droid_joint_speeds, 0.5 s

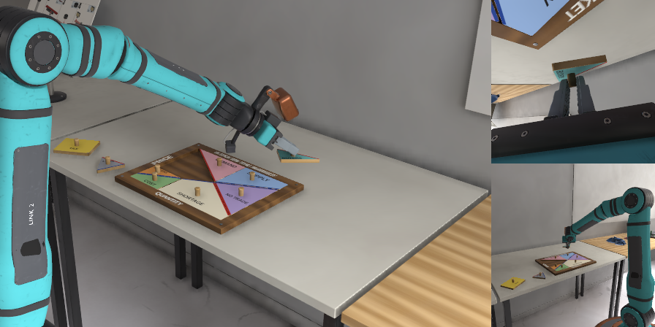R joints -17 4 116 -67 27 85, 793 129 94, 77 -20 -60, 25 97 0, 13. Base. Camera -124 -1105 776, 48 76 -43, 85 -53 1

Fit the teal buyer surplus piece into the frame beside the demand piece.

[-0.51, 0.12, -0.13, 0.19, 0.98, 0.59, 1.00, 0.000, 0.000, 0.000]
